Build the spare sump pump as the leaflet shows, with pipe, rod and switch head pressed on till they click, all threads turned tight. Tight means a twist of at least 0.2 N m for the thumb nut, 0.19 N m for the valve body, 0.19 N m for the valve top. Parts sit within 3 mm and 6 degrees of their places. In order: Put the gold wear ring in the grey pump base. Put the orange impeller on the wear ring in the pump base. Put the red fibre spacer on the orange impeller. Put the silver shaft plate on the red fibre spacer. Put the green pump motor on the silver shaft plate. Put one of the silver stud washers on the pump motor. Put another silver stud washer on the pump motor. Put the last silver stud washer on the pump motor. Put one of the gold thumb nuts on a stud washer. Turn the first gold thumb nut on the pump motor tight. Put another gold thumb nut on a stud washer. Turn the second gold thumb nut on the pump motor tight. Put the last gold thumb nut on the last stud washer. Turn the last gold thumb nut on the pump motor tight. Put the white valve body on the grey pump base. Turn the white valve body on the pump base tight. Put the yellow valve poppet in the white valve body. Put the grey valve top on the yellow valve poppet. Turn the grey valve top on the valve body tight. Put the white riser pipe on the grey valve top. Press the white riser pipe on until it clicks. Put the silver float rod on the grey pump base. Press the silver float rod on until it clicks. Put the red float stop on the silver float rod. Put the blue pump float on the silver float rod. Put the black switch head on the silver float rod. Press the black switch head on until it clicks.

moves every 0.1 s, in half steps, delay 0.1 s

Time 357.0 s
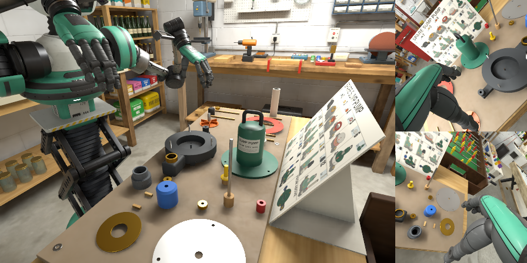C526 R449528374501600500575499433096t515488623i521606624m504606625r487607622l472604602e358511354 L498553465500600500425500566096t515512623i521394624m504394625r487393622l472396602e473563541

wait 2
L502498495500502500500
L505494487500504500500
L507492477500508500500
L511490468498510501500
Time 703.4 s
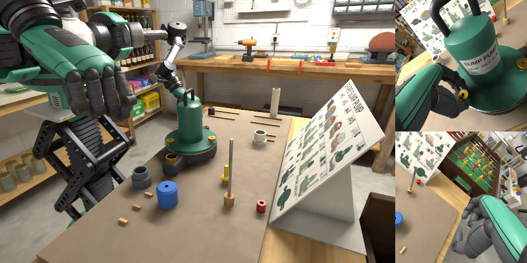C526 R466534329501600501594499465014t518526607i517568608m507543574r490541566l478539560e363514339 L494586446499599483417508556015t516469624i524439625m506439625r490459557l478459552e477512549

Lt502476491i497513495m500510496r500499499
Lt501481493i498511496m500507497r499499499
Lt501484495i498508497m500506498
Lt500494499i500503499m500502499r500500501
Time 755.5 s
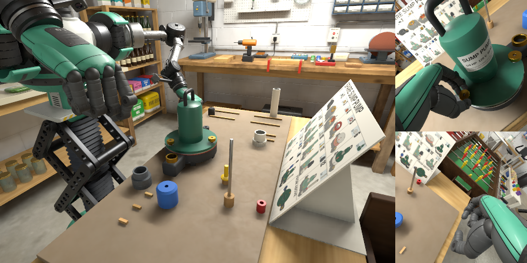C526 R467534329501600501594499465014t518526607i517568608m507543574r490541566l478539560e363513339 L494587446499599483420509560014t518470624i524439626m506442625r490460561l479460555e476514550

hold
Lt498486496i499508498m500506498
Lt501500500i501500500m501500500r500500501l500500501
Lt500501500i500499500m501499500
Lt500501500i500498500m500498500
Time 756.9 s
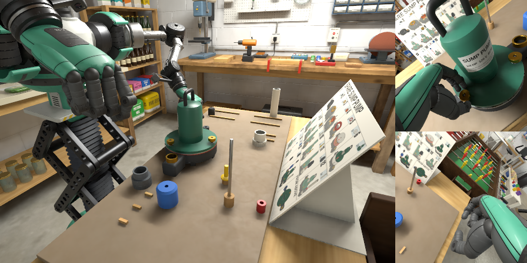C526 R466533329501600500594499465014t518526607i517568608m507543574r490541566l478539560e363513339 L494587446500599483412508548027t516474625i524433625m506432625r490459564l479461559e479515545

L495498497500386498500e540530379
L498500498502384498500t500494500i500504500m500505500
L498500498502384498500e515544372
L496498499502410498500t500499500i500504500m500505500
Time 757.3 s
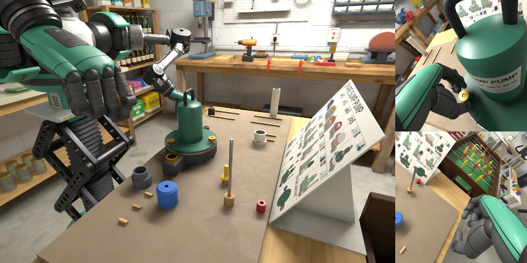C526 R466534328501600501594499465014t518526607i517568608m507543574r490541566l478539560e363513339 L494587446513598488406508467023t515473625i524434625m506435625r490459566l479461559e485524520

L498498500502454500500i500504500m500505500
L502500502502510500500i500504500m500505500
L505500503500568500500i500505500m500500499e501464563
L503500504500604500500t501491498i499501499m500502499
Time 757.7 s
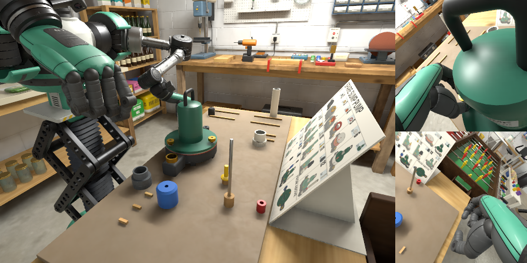C526 R467534328501600501594499465014t518526607i517568608m507543574r490541566l478539560e363513339 L494587446515598491413509451019t515474625i524439625m506440626r490459566l479461559e485523521

L500500502500614500500t501480494i499505498m500506497r500500498l500499498
L500500502500616502500t501471489i498509496m500512495r500500497l501500497e465466629
L502498502500618502500t500471489i498512496m499513494l501500497
L502496500498592500500t497473489i498513495r500500497l501500497
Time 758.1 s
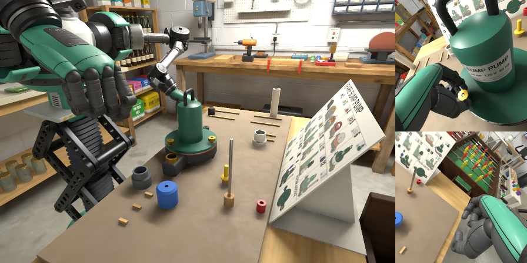C526 R466533328501600501594499465014t518526607i517568608m507543574r490541566l478539560e363513339 L494587446503599484406508533015t520469624i524439625m506440625r490459564l479461557e479515546

L502494500496544499500t495474490r500500497
Lt493474490i498514495l500500498
L500496500498502500500t492474490m501511495r500500497l500500498
hold
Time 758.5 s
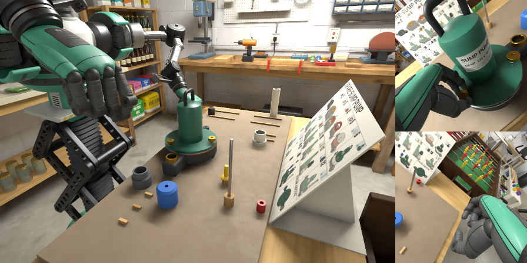C526 R467534328501600501594499465014t518526607i517568608m507543574r490541566l478539560e363513339 L494587446498599483420509560014t521469624i524439625m505441624r490460561l479461555e476515550

Lt491474489r500499497l500499498
Lt495486496i499507498m500506498r500500499l500500499
Lt500499500i500501500m499500500r500500501l500500501
Lt500501500i500499500m499499500
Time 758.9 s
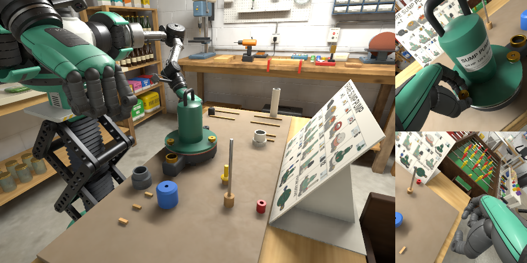C526 R467534328501600501594499465014t518526607i517568608m507543574r490541566l478539560e363513339 L494587446498598483420509560015t521470624i524439625m506441625r490459558l479460553e476515550

Lt500501500i500498500m500498500
Lt499501499m500498499r500500501
Lt499502500i500497500m500498500
Lt499503500i500497500m500497500
hold
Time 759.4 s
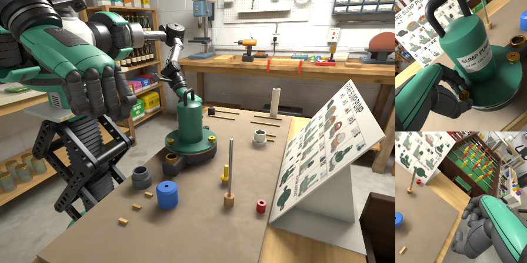C526 R466534328501600501594499465014t518526607i517568608m507543574r490541566l478539560e363513339 L494587446498598482420509560021t522473624i524436625m505438625r490460560l479460554e476514550

Lt498501500m500497500r500500502l500500502
Lt496500500m501497500
L500500500500482500500t495500500i499499500e508498485
L498500502502450500500r500500502l500500502
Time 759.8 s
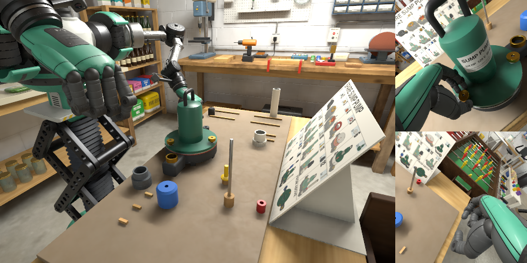C526 R466534328501600501594499465014t518526607i517568608m507543574r490541566l478539560e363513339 L494587446498598482419509558025t519474625i524434625m505434625r490460562l478460556e477514549

L498500500502428500500
L496500499500420500500t499499500r500500502e531520423
L498498498500436498500t499494500i500505500m500504500r500500503l501501502
L498498500500468498500
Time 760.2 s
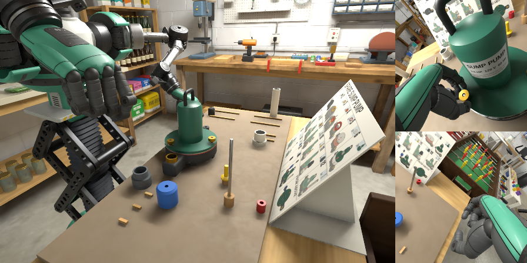C526 R466533328501600501594499465014t518526607i517568608m507543574r490541566l478539560e363513339 L494587446507598483401509512026t516474625i523433625m506433625r490460564l478460558e482518536

Lt499497500i500505500
Lt500501500i500505500m500504501l500500501
Li500500499
Li500500499m500505500
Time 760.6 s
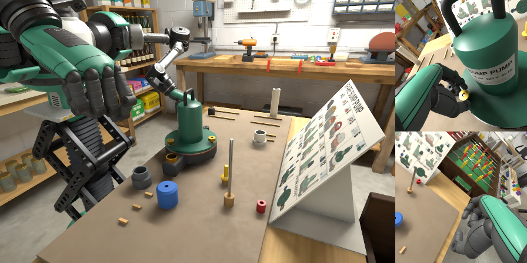C526 R466534328501600501594499465014t518526607i517568608m507543574r490541566l478539560e363513339 L494587446509598484401509504019t515472625i524438626m506438626r490460566l479461559e483518535

Lt500491498i499505499m500502499
Lt502479494i498511497m500507496r500500497l500499498
Lt502478493i498512497m500508496l501500497
Lt502477492i498513496m500510495l501499497
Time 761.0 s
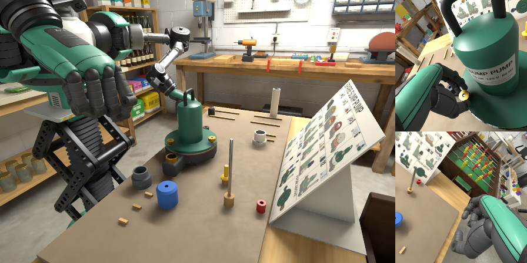C526 R466534328501600501594499465014t518526607i517568608m507543574r490541566l478539560e363513339 L494587446509598484401509504016t515470624i524438625m506440625r490460565l479461559e483518535

L502498500500512500500t502476491i498514495m500510495r500500497l501499497
L502498500500534500500
L502498500500548500500r500500497l500500498
L502498500500554500500t501473490i497514495m499511495r500500497l500500498e481480547
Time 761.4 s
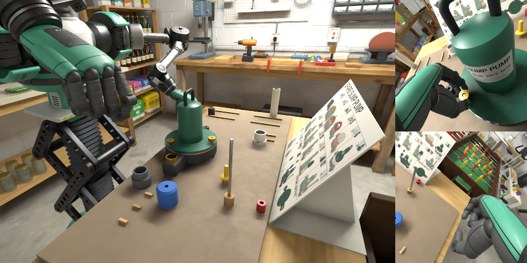C526 R467534328501600501594499465014t518526607i517568608m507543574r490541566l478539560e363513339 L494587446506598484402509520015t517470624i524439625m506441625r491460561l479460555e480517542

L502498498500556500500t499470488i497516494m499512495l500500498
L499498496500554500500t498467486i497518493m500512494r499499497l500499498
L500498498498542500500t496467486l500499498
L498498498498522500500
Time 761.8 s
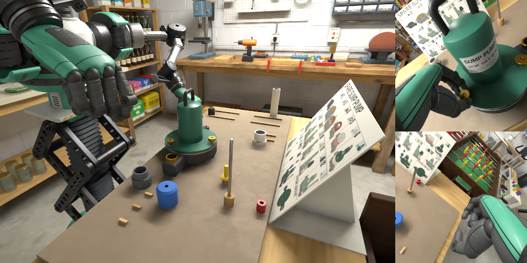C526 R467534329501600501594499465014t518526607i517568608m507543574r490541566l478539560e363513339 L495587446499599483417509555013t521469624i524439625m505443624r490459558l479459553e476514550

Lt494467485r500499498l500499499
hold
Lt492467485m499510495r500499499
Lt495483494i498509497m500505497
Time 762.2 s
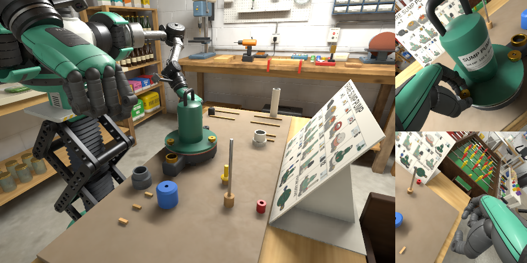C526 R467534329501600501594499465014t518526607i517568608m507543574r490541566l478539560e363513339 L494587446498598483420509560013t521469624i525439625m505442624r490458556l478458551e476514550

Lt500501500i500501500m500501500r500501501
L497498496i500499500m501499500
Lt500501500i500499500m501499500
Lt500501500i500498500m500498500
Lt500502500i500497500m500498500
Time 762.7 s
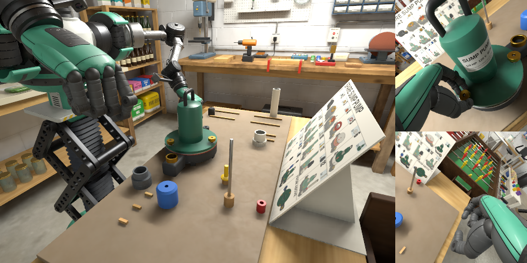C526 R467534328501600501594499465014t518526607i517568608m507543574r490541566l478539560e363513339 L494587446498598483421509560018t522472625i525437626m506440625r490459557l478458551e476514550

Lt497504500i500495500m500494500r500500503l500501501
Lt495502500i499496500m500493500r500501504l501503503
Lt495500500l500501503
Lt496499500m500498501r500500505l501501505
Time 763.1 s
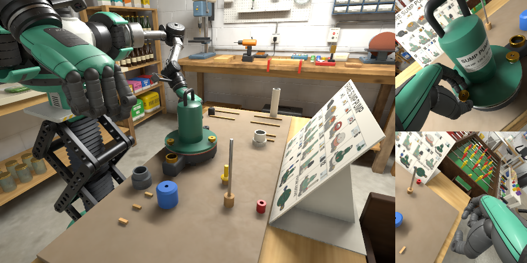C526 R466534328501600501594499465014t518526607i517568608m507543574r490541566l478539560e363513339 L494587446498598483421509560027t518475625i524433626m506433625r490460560l479460553e476514550

L500500500500482500500r500500504
L498500500500450500500r500499503l500501504
L498500500500426500500r500500502l500500502e529512437
L498498498500418500500r500500502l500500502
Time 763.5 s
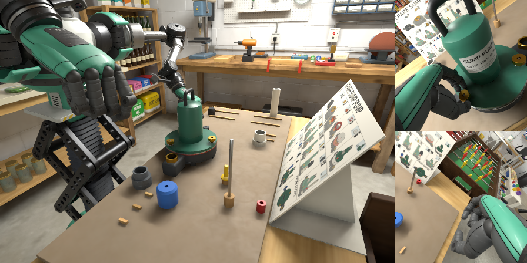C526 R466533329501600500594499465014t518526607i517568608m507543574r490541566l478539560e363513339 L494587446502598482408509539027t516474625i524432626m506432626r490460564l479461558e479516544

L498498498502436498500t499494500i500506500m500506500
L498500500502468498500
Lt500497500i500507500m500506500
Lt500500499i500507499m500506499
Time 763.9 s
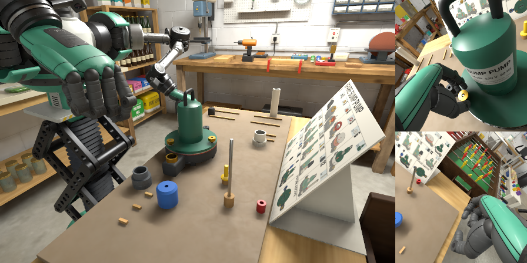C526 R466534328501600501594499465014t518526607i517568608m507543574r490541566l478539560e363513339 L494587446509598484401510503019t515472625i524437626m506437626r490460566l479461560e483518534

Lt500497499i500502499m500501499
Lt501484495i499507497m500505497r500500499l500500499
Lt502471490i497512495m500510495r500500497l500500497
Lt504463485i497517494m499515493l501500497
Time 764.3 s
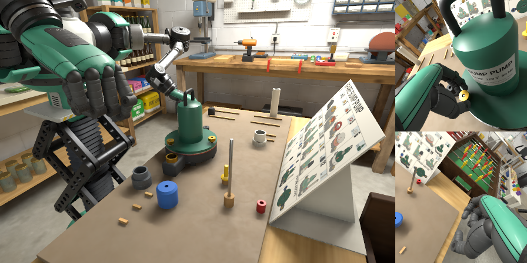C526 R467534328501600501594499465014t518526607i517568608m507543574r490541566l478539560e363513339 L494587446509598485401510503017t515471624i524439625m506439625r490460566l479461559e483518534

L500498500500512500500t504465485i497517493r500500497
L502498500500534500500i497518493r500500497l501499498
L504498501500550500500r500500497l500500498
L504498501498554500500r500500497l500500498e478482556
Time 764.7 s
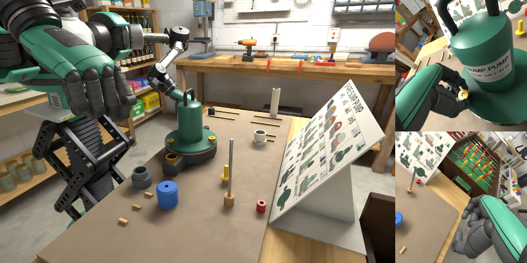C526 R466534328501600501594499465014t518526607i517568608m507543574r490541566l478539560e363513339 L494587446506599484402509520013t516469624i525440625m505440625r490460562l479460556e480517541

L502498500498554500500r500500497l500500498
L501498496500556500500
L499496494500544500500t497468486m501511495r500499497l500499498
L497496496498522500500
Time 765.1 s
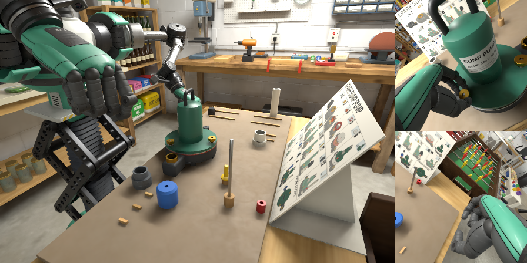C526 R467533329501600501594499465014t518526607i517568608m507543574r490541566l478539560e363513339 L494587446499599483417509556012t523468624i525439625m505444623r490460559l479460553e476514550

Lt493468486i496518493m501509496l500499498
L495496495
Lt492467485r499499499l500499499
Lt495483494i497509497m500505498r500499500
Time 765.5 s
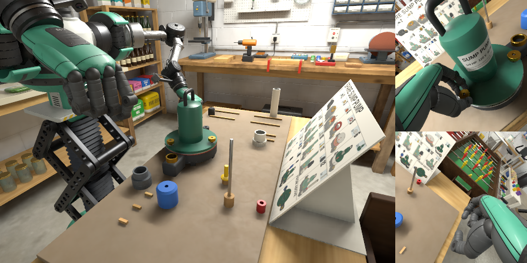C526 R467534329501600501594499465014t518526607i517568608m507543574r490541566l478539560e363513339 L494587446498599483420509560012t522468624i526439625m505443624r491459557l478459551e476514550

Lt501500500i499500500m500501500r500500501l500500501
Lt502501500i500499500m500500499r500501501
Lt502501500i501498500m500499500
Lt501501500i500498500m500498500
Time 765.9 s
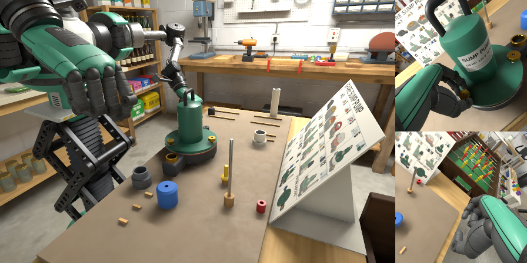C526 R467534329501600501594499465014t518526607i517568608m507543574r490541566l478539560e363513339 L494587446498598483421509560016t522471625i525438626m505442624r490459558l478459552e476514550

Lt500502500i500497500m500497500
Lt497504500i499496500m501492501r500500502l501501502
Lt495503500m501491501r500500504l501502503
Lt494501500i499498500m502492501l500501502
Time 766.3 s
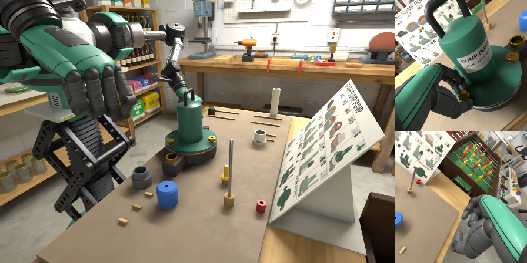C526 R466534328501600501594499465014t518526607i517568608m507543574r490541566l478539560e363513339 L494587445498598483421509560025t520475625i525434626m506434625r490460559l479460554e476514550

Lm501498500r500499504l501502503
L500500502500484500500t497499500r500500504l501502503
L500500502500458500500r500499503l501501503
L500500502500442500500m500501500r500500502e521508454
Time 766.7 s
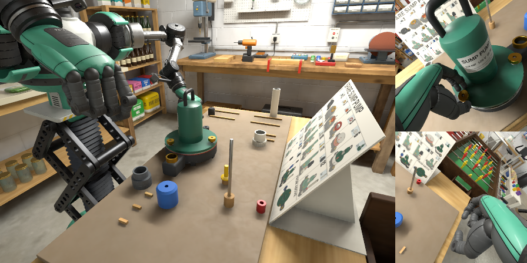C526 R466534329501600501594499465014t518526607i517568608m507543574r490541566l478539560e363513339 L494587446500598482413509548026t516474625i524433626m507432625r490459564l479462558e477515548

L498500500500436500500r500500502
L498498500502450500500t500494500i499506500m500505500l500499502
L498500500502474500500
Lt500494500i500506500m500505500
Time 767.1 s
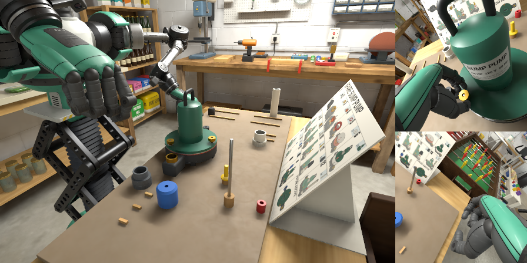C526 R466534328501600501594499465014t518526607i517568608m507543574r490541566l478539560e363513339 L494587446506598484402509516020t515472625i524437626m507436625r490459566l479461559e481517539

Lt500500499i500502499m500505500
Li500501499m500505500
Lt500491498i499505499m500502499
L500500500t502477493i498511497m499507496r500500498l500500498
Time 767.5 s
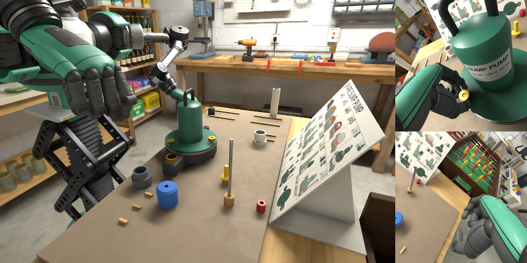C526 R467534328501600501594499465014t518526607i517568608m507543574r490541566l478539560e363513339 L494587446506598484402509515019t515472625i524438625m507439626r490459566l479461560e482517538

Lt503467488i498516495m499511494r500500497
L500500500500510500500t503473490i498513495m499510495l501500497
L502500500500528500500i498514495r500500497
L502500500500540500500t504473490r500500497l501499497
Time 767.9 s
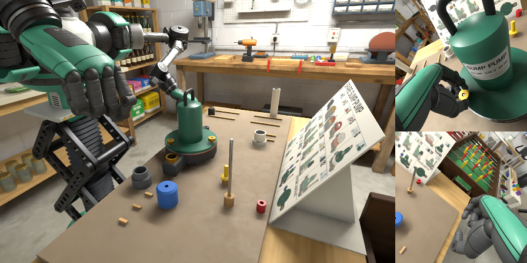C526 R466534328501600501594499465014t518526607i517568608m507543574r490541566l478539560e363513339 L494587446505599484404509525015t515469624i525438626m506440624r491459563l479461557e480517541

L502498500498542500500t503470488i497516494m500511495
L502498500498544500500t502468486i496518493m500512494r499500497l500500498e483486535
L501498496500544500500t501466485i496519493m500513494l500500498
L499496494500534498500t499467485r500500497l500500498
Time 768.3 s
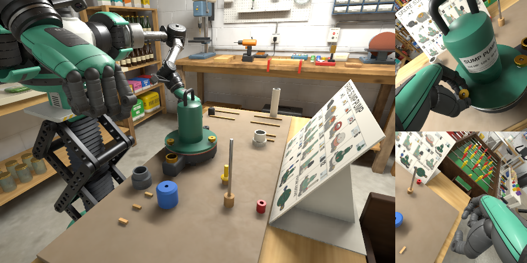C526 R466534329501600501594499465014t518526607i517568608m507543574r490541566l478539560e363513339 L494587446500599483414509551013t519468624i525439626m505441624r490460560l479460555e478515548

Lr500499497l500500498
L497496494498504500500t497467485l500499498
hold
hold
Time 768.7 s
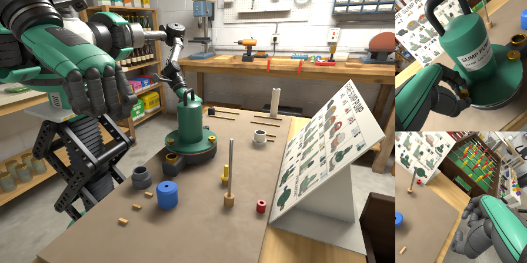C526 R467533329501600500594499465014t518526607i517568608m507543574r490541566l478539560e363514339 L494587446498599483420509560013t520468624i526440626m505441624r490459557l479459552e476514550

Lt497482494i497509497m500506497
Lt501500500i500499500m500501500l500501501
Lt500501500m500499500
Lt500501500i500498500m500498500
